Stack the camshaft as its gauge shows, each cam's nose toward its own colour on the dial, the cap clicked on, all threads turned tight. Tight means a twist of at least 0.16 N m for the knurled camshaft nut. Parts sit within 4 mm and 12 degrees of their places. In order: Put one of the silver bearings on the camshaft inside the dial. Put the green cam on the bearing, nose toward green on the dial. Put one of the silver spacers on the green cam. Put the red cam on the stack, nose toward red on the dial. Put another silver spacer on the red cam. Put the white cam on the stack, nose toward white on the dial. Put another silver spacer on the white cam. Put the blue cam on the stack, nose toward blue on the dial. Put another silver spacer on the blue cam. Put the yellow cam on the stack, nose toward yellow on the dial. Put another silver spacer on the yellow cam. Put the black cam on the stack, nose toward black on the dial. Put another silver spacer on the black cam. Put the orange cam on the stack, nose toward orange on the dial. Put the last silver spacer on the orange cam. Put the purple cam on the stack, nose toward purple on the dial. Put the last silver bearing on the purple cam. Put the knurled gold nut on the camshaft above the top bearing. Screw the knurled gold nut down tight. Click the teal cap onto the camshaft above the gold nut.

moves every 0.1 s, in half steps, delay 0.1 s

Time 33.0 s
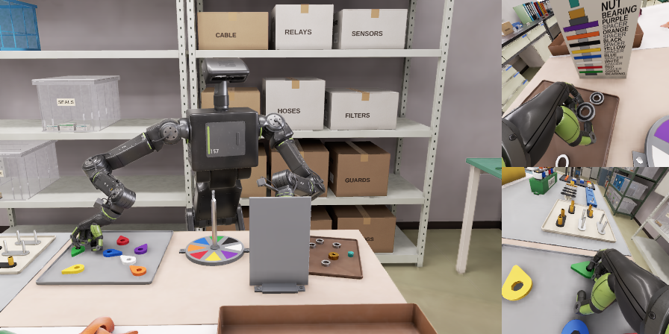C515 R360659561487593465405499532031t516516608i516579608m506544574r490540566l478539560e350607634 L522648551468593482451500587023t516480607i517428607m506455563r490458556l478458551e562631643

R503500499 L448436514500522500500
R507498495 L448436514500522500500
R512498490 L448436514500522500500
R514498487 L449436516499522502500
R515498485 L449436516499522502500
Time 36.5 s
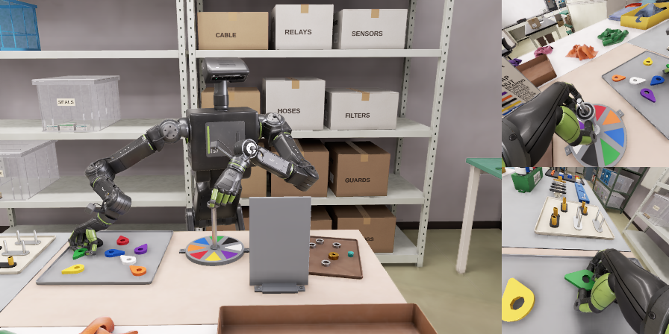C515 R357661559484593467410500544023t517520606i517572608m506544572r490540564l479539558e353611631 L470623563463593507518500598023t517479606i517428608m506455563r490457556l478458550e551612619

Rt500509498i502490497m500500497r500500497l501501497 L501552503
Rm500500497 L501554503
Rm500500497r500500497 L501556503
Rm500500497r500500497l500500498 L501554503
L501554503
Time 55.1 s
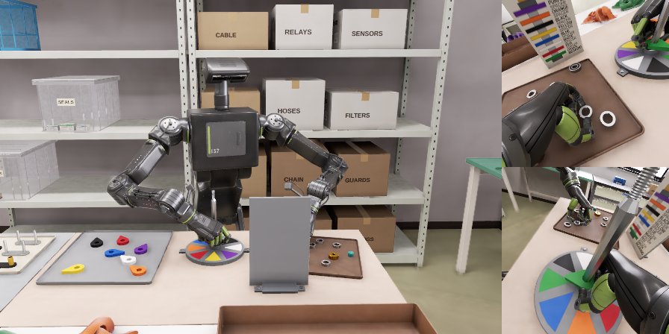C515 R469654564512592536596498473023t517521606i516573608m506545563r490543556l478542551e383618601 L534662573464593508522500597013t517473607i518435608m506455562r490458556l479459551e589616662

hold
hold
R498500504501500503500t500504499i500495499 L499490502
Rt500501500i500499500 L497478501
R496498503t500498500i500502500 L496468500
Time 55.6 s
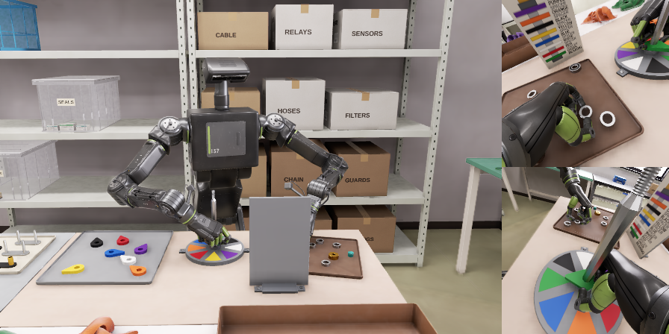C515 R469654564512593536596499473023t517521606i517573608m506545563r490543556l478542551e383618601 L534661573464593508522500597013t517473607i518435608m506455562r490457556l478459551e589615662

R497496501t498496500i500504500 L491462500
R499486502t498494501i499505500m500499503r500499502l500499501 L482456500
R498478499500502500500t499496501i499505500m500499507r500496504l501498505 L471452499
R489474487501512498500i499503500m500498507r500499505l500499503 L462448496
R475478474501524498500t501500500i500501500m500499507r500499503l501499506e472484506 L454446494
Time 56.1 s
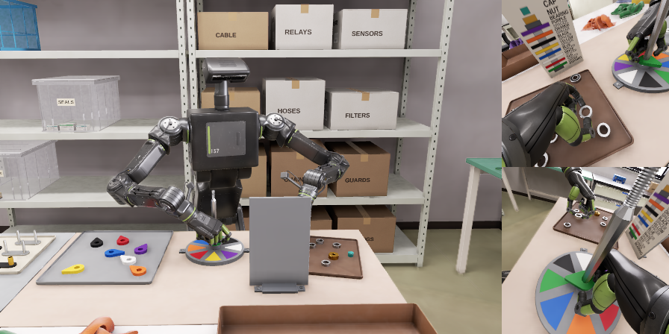C515 R469651564512592536596499471032t515515607i516579608m506544567r490541559l478540554e383617600 L529650573464593508522500597013t517473607i518435608m506455562r490457556l478459551e589613659

R459486458498538499500i500499500m500500505r500501504l501499504 L446444495
R446490447499550502500 L445444494
R435494442500554500500m500501502r500501503l500499502 L445442494500498500500
R429496441500554500500r500500502 L446442495e480484451
R418498444500550500500l500500501 L446444495
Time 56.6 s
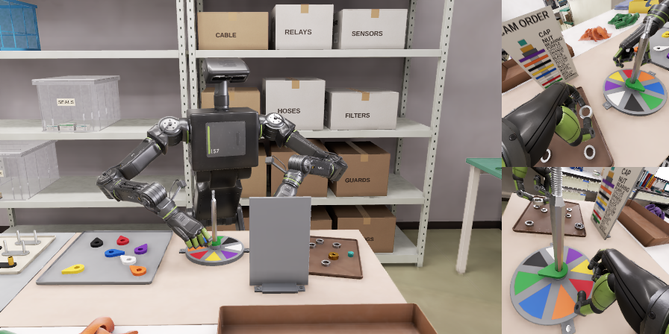C515 R456649550526592529577499436031t516515607i516579608m506544574r490542564l478539559e373613604 L515636570464593508521500598013t517473607i518435608m506455562r490457556l478459551e585612649

R414498449497548501500r500499501 L446444495
R411500459499550502500r500499501 L446444495500498500500
R413500468500552500500 L446442495
R421500486500554500500r500499501 L448442496
R431500507499556502500r500500501 L449444494
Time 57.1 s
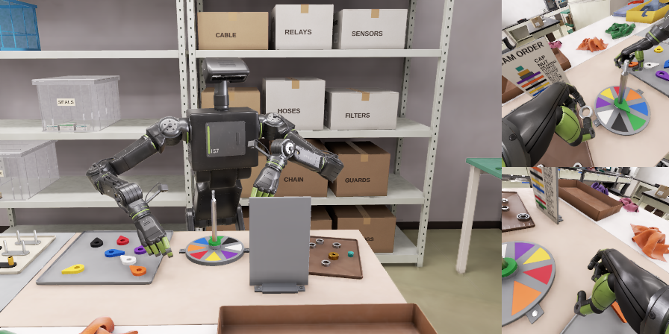C515 R433649537536592514538499408031t516515607i516579608m506544574r490540565l478539559e361608613 L500621568464593507520500598013t517473607i518435608m506455562r490457556l478459551e578607635

R440498525499558502500 L449444494500498500500
R449498539500558500500 L446446495
R455498549500558500500 L442454495
R458498550500558500500 L438464493500498500500
R458496550500558500500 L438474493
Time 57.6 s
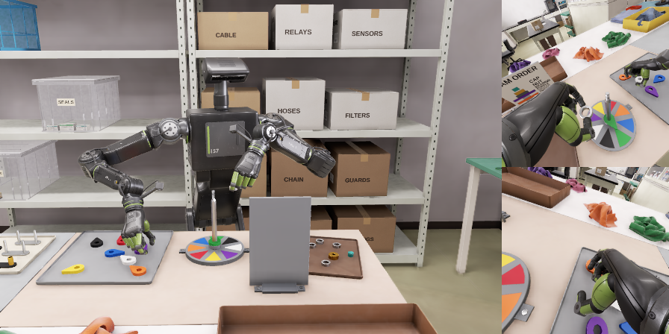C515 R416650547537592492480500402031t516515607i516579608m506544574r490540566l478539559e348598628 L483607565464593507519500598013t517473607i518435608m506455562r490457556l478459551e564599619

R458496550500558500500 L438484493
R458498550500560500500 L445494494
R458498550500560500500e493488510 L455500495499498502500
R456498550502558501500 L476502499
R455500551502558501500 L493502501
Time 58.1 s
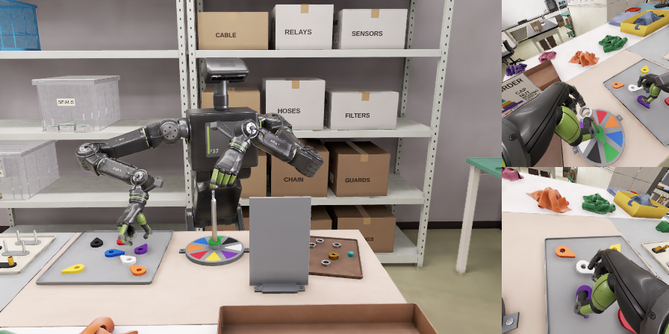C515 R406650558530592475437500423031t516515607i516579608m506544574r490540566l478539559e345594632 L470605563463593507518500598013t517473607i518435608m506455562r490457556l478459551e554597614

R457500552502560501500
R458500550502560501500 L503500504
R458500550502560501500
R458502550502558501500
R458504550502558501500
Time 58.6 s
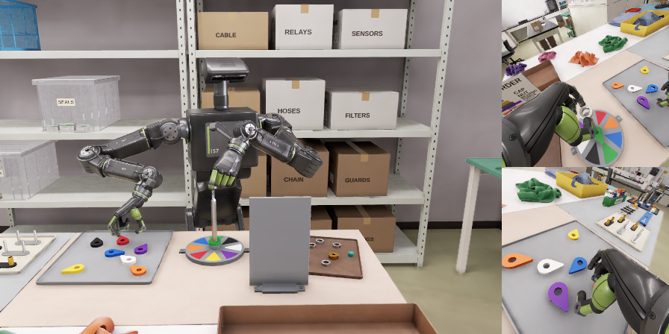C515 R393650570513592464406500466031t516515607i516579608m506544574r490540566l478539559e346597634 L470606563463593507517500598013t517473607i518435608m506455562r490457556l478459551e553597614

R462510548502554501500
R473528535502538501500
R485542519502522501500
R495532509
R500516504
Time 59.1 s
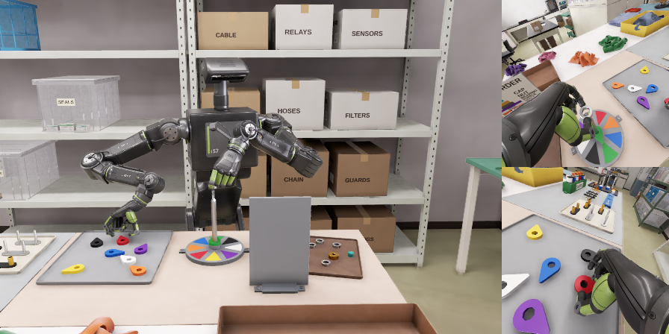C515 R385657579500593463400500501031t516515607i516579608m506544574r490540566l478539559e347604636 L470606563463593507518500598013t517473607i518435608m506455562r490457556l478459551e553598614

hold
hold
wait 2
R504498502
L504498502
R504498502
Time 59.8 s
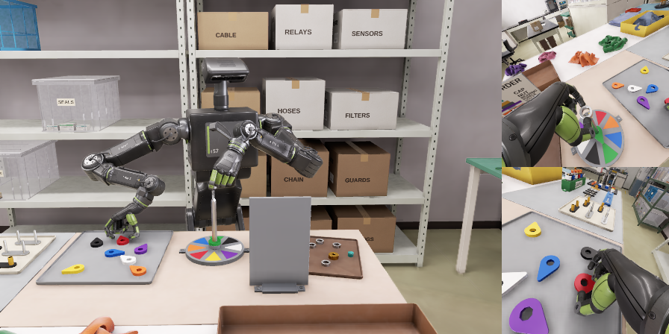C515 R385658579500593463400500501031t516515607i516579608m506544574r490540566l478539559e348606636 L470606563463593507518500598013t517473607i518435608m506455562r490457556l478459551e553598614

Re500496496
hold
hold
hold
R502496501e503516511
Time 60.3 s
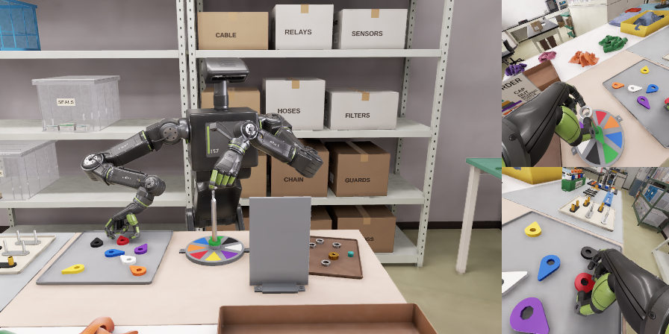C515 R386658579500593463400500501031t516515607i516579608m506544574r490540566l478539559e348605636 L470606563463593507517500598013t517473607i518435608m506455562r490457556l478459551e553598614

Re510534523
Re514544530
Re518546530
Re519544528
hold
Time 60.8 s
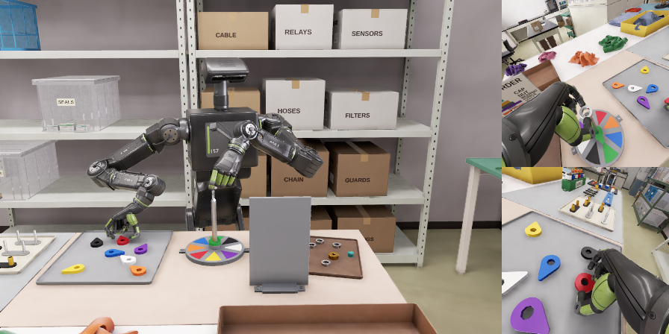C515 R386658579500593463400500500031t516515607i516579608m506544574r490540566l478539559e351614641 L470606563463593507518500598013t517473607i518435608m506455562r490457556l478459551e553598614

R501498503
hold
hold
R501504503500504500500 L501504503
R503510504 L501510503
R503514504 L504518502
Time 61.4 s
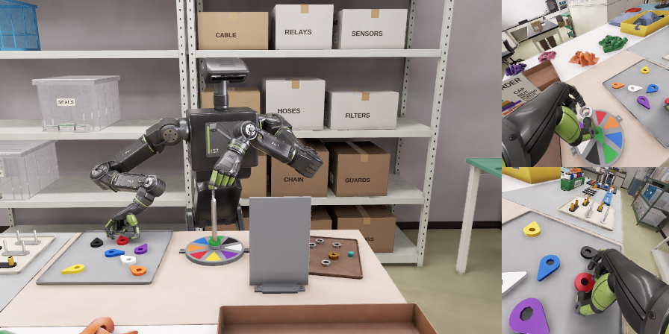C515 R386659579499593463400500502031t516515607i516579608m506544574r490540566l478539559e353618644 L470607563463593507518500598013t517473607i518435608m506455562r490457556l478459551e553598614

R501514503499502502500t501504499i501494499 L503524504
R501510503t501512499i501488500 L501526503e506510505
R502506501i501489500 L501526503
Rt500501499i500500499r500500499 L504528502
Rt500503499i501497498m500500498r500500497l501500498 L502528501
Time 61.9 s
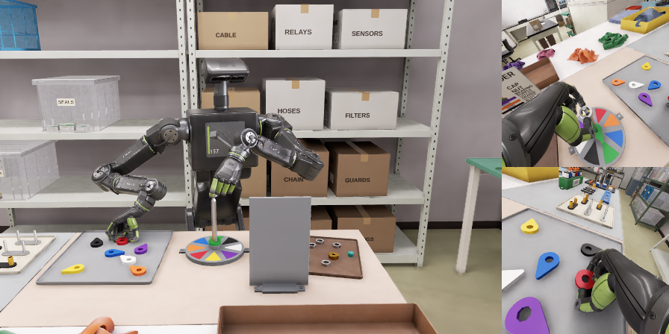C515 R386661579498593463400499503023t517520607i516572609m506544574r490540566l478539559e354619644 L470614563463593506517500598013t517473607i518435608m506455562r490457556l478459551e555601615

Rt500506498i501494496m500500497 L500528500
Rt500508498m500500497r500500497l501500497 L501530503
Rt500509498i501492498m500500497r500500497 L500540504
Rt499510498i501492498m500500497l501500497 L502548505
R503502504498500499500m500500497r500500497 L502556505
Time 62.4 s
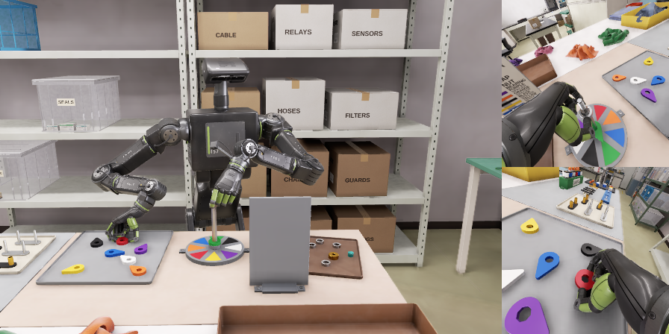C515 R385661579498593463400499503023t517520606i517572607m506544569r490541562l479539556e354619644 L470625563463593506517500598012t517472606i518434609m506455562r490457556l478459551e555608619

Rm500500497l500500498 L502556505
Rm500500497r500500497l500500498 L500556504
L500558504
Rm500500497r500501497l500501498 L502558505
L502556505
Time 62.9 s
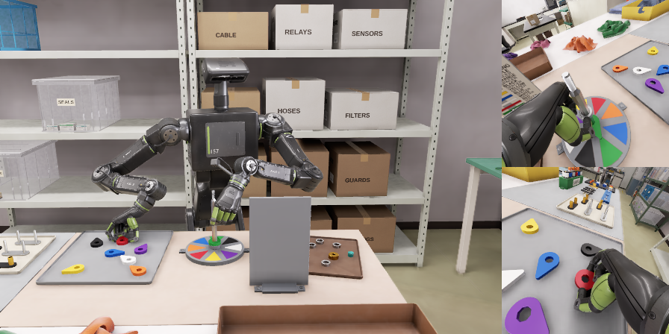C515 R385661579498593463400499503023t517520607i517572607m506544566r490541560l479539553e354619644 L470639563464593506517500598012t517472606i518434609m506455562r490457556l478459551e555614622

L502556505e501520516
Rm500501498r500501498l500501499 L502552505
L502538505
L502524505
L500516504
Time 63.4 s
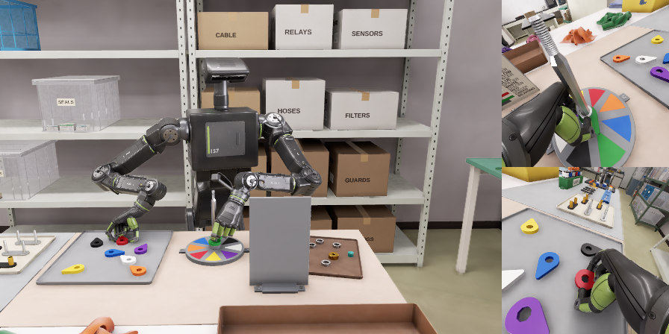C515 R386661579498593463400499503024t517520607i517572607m506545562r490542557l478541552e354619644 L471651563464593506518500598012t517472606i518434609m506455562r490457556l478459551e555619626

L500512504
hold
hold
hold
R501490503 Lt501497499i501506498
R504478500e490486488 L502498505t499500500i500501500
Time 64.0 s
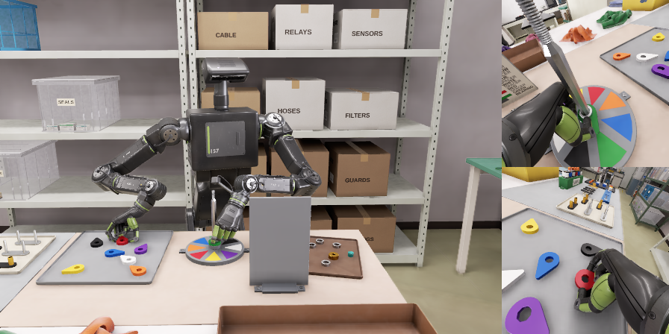C515 R386661579498593463400499503024t517520607i517572607m506545562r490542557l478541551e354619644 L471653563464593506517500598012t517472606i518434609m506455562r490457556l478459551e555621627

R510460494498496499500t500508497i501493498r499501499l500501499e478448459 L502496505t500502500i500498500
R518452491500490500500t500505498i501495499e473428443 L500494504t499505500i499496500
R535450480500480500500i500496499m500500501l500501500e488448444 L501488503t499507500i499493499m500501503r500501502l500501502
R553454467500470500500t500504499e507482452 L505480503t499505500m500501507r501503503l500501504
R565452457500462500500e518502456 L519474498t500502500i500497499m500502507r500502506l500501503
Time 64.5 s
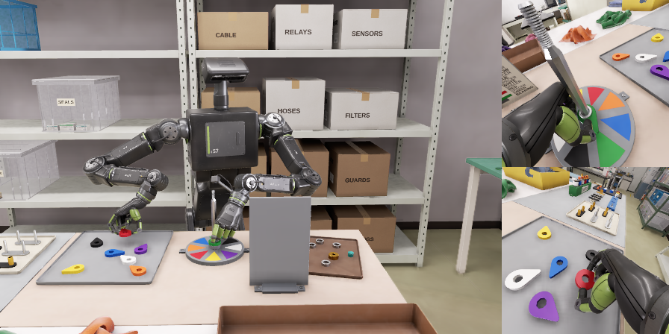C515 R391651575502593462400500492024t516521606i517573608m506545563r489543556l478542551e350609634 L470652563464593507518500598021t516478606i517428608m506456564r490458557l478459552e555620627

R570452455500460500500i501496499r500499501l501499501e525512456 L537474494m500501507r500501504l501501505
R571452454500460500500i501495499m500500501 L563482487500502500500i500501500m500500505r500500503l501501504
R573450454500458500500i501496499 L581490483i500501500m500499504r500500502l501501504
R574448457500456500500 L588496478500504500500r500500502
R573448463498456499500 L590500474500506500500r500500502
